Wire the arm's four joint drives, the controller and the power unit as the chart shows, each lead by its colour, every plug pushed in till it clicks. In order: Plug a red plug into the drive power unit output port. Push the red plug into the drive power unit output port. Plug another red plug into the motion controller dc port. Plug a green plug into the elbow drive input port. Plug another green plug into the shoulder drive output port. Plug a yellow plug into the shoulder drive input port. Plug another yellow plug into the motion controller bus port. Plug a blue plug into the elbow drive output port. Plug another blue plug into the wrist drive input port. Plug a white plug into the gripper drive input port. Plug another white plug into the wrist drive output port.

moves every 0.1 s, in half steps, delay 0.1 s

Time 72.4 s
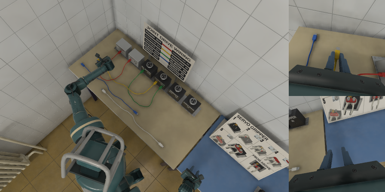C569 R589836254548572551573500431030e528837174 L425848454456567559580499560015e392808373

L582500480497564499500
L581502478497564499500
L579502479500564500500
L579504477500562500500
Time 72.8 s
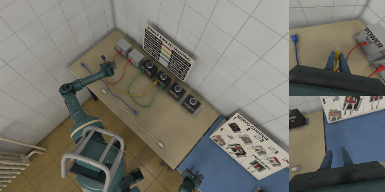C569 R589836254548572551573500431030e528837174 L442848450486568572598500519015e386804370

L580502474500562500500e484494491
L580502474500562500500
L579502473498564501500
L582504474497564499500
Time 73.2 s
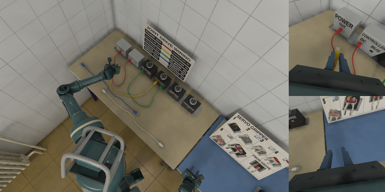C569 R589835254548572551573500431030e528837174 L458848444519568571597501474015e383803368

L585506477499560498500e517448526
L569508491500542500500e535412541
L545504508500522500500e557374548
L538508512500512500500e577374545
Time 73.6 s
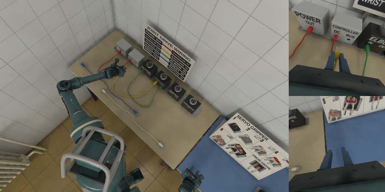C569 R589836254548572551573500431030e528837174 L475850440545568558579501438015e386792373

L541512509500510500500e584406534
L546516505498510501500e579446526
L541512513e568472519
L534514514
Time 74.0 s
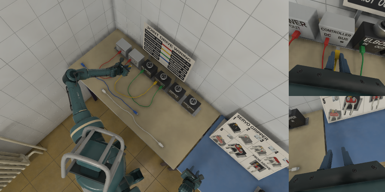C569 R589836254548572551573500431030e528837174 L483852442550568554574500432015e402773381

L520508508
L505502502
L498498501500502500500
hold
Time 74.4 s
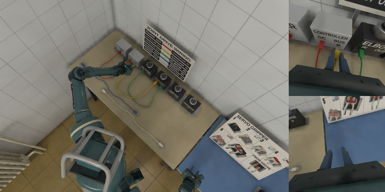C569 R589836254548572551573500431030e528837174 L488854444550568554573500432015e410771383

L501500502500500500500
hold
L500500500
hold
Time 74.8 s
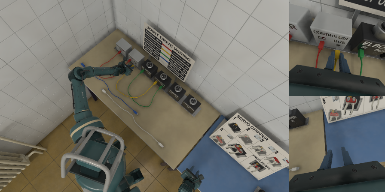C569 R589836254548572551573500431030e528837174 L488854444550568553573500431015e410771383

hold
L503504503
L509506507497500499500
L512504511
L511500513
L511500513
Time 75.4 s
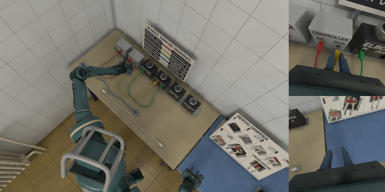C569 R589836254548572551573500431030e528837174 L489854445551568553573499431015e413771383

L513500514
hold
hold
hold
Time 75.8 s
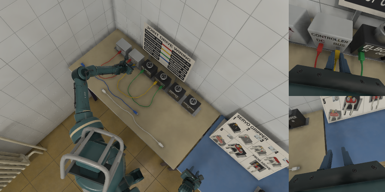C569 R589835254548572551573500431030e528837174 L490854447550569552573499432015e416770384

hold
L508502510
L513500514
L517500518
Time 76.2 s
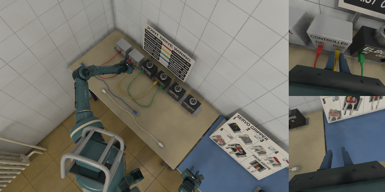C569 R589835254548572551573500431030e528837174 L491854448550568553573499432015e417770384

L516500516
hold
hold
L506502506
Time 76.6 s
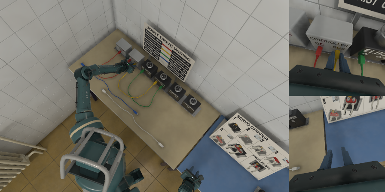C569 R589835254548572551573500431030e528837174 L492854448550569552573499432015e420768384

L497502499
L497502497
hold
hold
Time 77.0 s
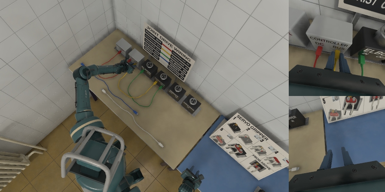C569 R589836254548572551573500431030e528837174 L492854448551568553573499432015e417770384

hold
L499500498500500500515
hold
hold
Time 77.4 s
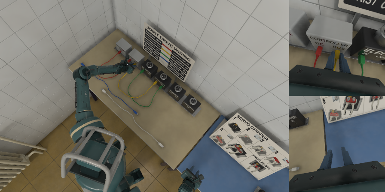C569 R589836254548572551573500431030e528837174 L492854448551568553573499432020e417770384

L499500498
hold
hold
L494486494
L481460483
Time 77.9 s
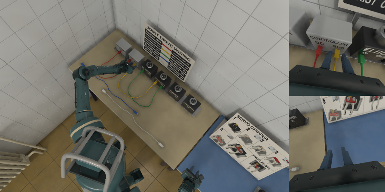C569 R589836254548572551573500431030e528837174 L492854448551568553573499432030e416770384

L472446467
L468454450500504500500
L468466437498508501500e432478475
L481468420498516501500e446466472
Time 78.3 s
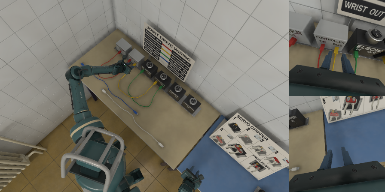C569 R589836254548572551573500431030e528837174 L487845441551568553572499431030e406765381

L501464400500526500500e465452472
L515462389500532500500e476450472
L518464388498532501500e482450472
L515470404498528501500e490456476
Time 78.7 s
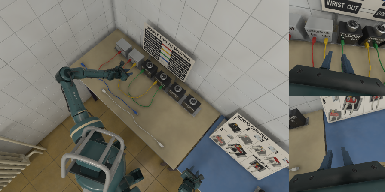C569 R589836254548572551573500431030e528837174 L486838422559568543560499420030e397757375

L512476424500524500500
L509484452500516500500
L504494480
hold
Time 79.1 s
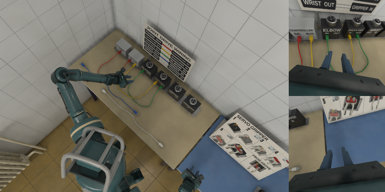C569 R589836254548572551573500431030e528837174 L488833406565568533546499411030e395750371

hold
L500500500
hold
L502502499
L504506501503502501500
L507508502506504504500e497524510
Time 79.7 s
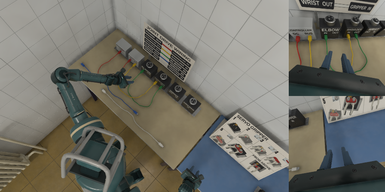C569 R589836254548572551573500431030e528837174 L488833405565568533545499411030e395750371

L510512503508504506500e489536512
L513516500508504506500e488548515
L514520497509506507500e491558516
L513524494508508512500e488564515
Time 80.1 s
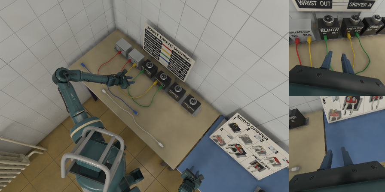C569 R589836254548572551573500431030e528837174 L490835405564569534543505410030e393757373

L509530489507512514500e487572513
L509534482506514517500e487578511
L507534477502518518500e494584508
L503538467498522520500
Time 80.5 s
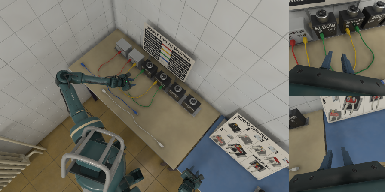C569 R589835254548572551573500431030e528837174 L493841403560573533534514407030e391771376

L504538456496528520500
L501538449494534519500e497596492
L501532441489540517500e500592487
L499526435487544513500e502590482
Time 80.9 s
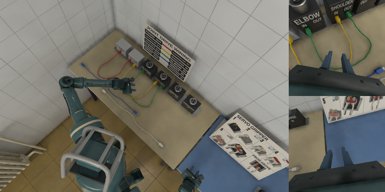C569 R589836254548572551573500431030e528837174 L494848395554582520513515402030e390791376

L499522429486548509500e505592477
L496516427484550503500e508584474
L497508429485550499500e509578471
L495502432485550494500e510572469
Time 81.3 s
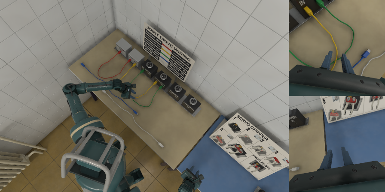C569 R589836254548572551573500431030e528837174 L493853380551586494479505402030e391809371

L496496438486546490500e510562469
L494494445487542487500e511554471
L492494452489538487500e510546473
L493494460492530488500e509536478
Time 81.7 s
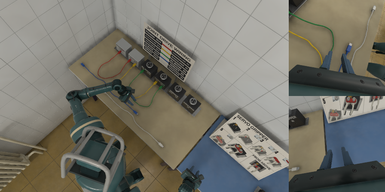C569 R589836254548572551573500431030e528837174 L492852367550580468448499415030e393822365

L495494472494522489500e507526483
L495494480495516493500e504518488
L499496490499508496500
hold
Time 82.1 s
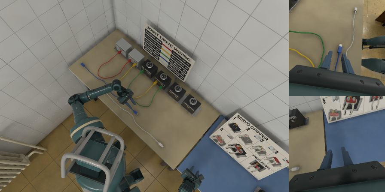C569 R589836254548572551573500431030e528837174 L491851361549575456434500425030e394829361

hold
hold
L504516488
L508534474
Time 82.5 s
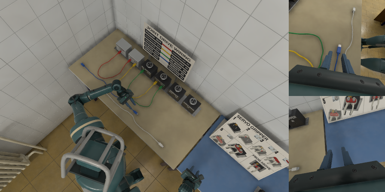C569 R589836254548572551573500431030e528837174 L491851360549575455433500426030e395829361

L514544468497500499500
L519542468
L519534476500500500500
L516524484
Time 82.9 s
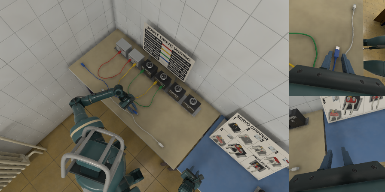C569 R589836254548572551573500431030e528837174 L494860354550574454433500426030e395833358

L508512493
hold
L500500500
L500500500500500500470
hold
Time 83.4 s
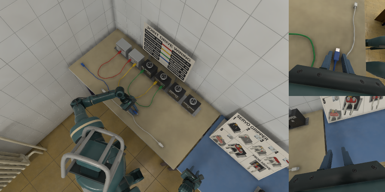C569 R589836254548572551573500431030e528837174 L496862352550574455433500426030e397834357

hold
hold
hold
hold
